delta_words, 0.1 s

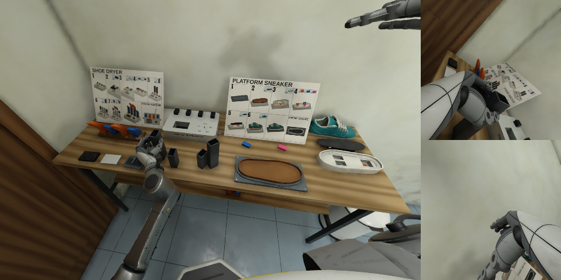R 346 67 433, -42 30 86, 89 -4 45, 104, tips 9 -10 133, 25 112 135, 7 113 135, -11 113 131. L -234 502 480, 21 14 97, 98 1 -21, 26, tips 15 -30 134, 26 -72 135, 7 -72 135, -12 -47 60. Base. Camera 631, 0 73 69, 100 0 0

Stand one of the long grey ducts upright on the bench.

R right 0 L right 0 open 2t500502500i500498500m500498500r500501500 B500500500
